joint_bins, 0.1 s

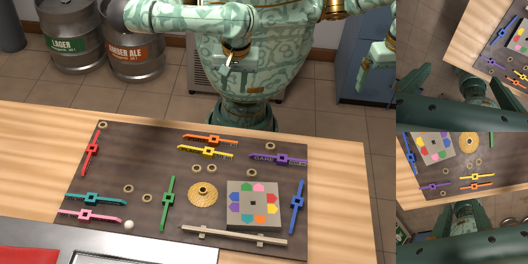R joints 132 34 -95 103 -97 120 -138, 425 -130 1133, -9 2 -100, -22 -98 0, 36. L joints 143 43 -111 95 162 -120 89, 480 241 1153, 0 0 -100, 0 -100 0, 110. Torso joints 273. Base. Camera 1269 -294 1890, -67 6 -74, 9 100 -1

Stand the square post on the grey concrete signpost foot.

116 130 126 119 128 121 142 83 128 128 128 128 128 128 128 255 128 128 128 128
